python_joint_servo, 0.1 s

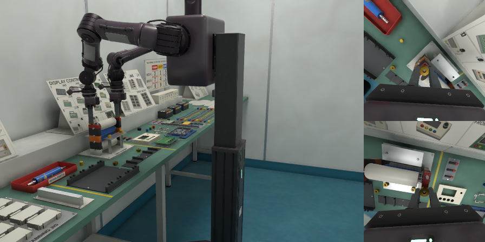R joints 93 24 -110 84 -71 4 -45, 516 -109 181, 0 0 -100, 27 -96 0, 22. L joints 101 9 -127 73 -58 20 18, 554 68 181, 0 0 -100, 65 -76 0, 22. Torso joints 851. Base. Camera -420 1302 525, 37 -90 -22, -93 -38 -1
right.servo_j([1.616, 0.415, -1.925, 1.472, -1.240, 0.074, -0.783])
right.gripper.move(0.022)
left.servo_j([1.764, 0.149, -2.225, 1.281, -1.011, 0.352, 0.313])
left.gripper.move(0.022)
torso.move(0.851)
base.move(0.000, 0.000, 0.000)

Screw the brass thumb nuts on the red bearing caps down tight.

right.servo_j([1.618, 0.414, -1.923, 1.477, -1.245, 0.069, -0.350])
right.gripper.move(0.012)
left.servo_j([1.765, 0.149, -2.223, 1.278, -1.017, 0.354, -0.128])
left.gripper.move(0.012)
torso.move(0.850)
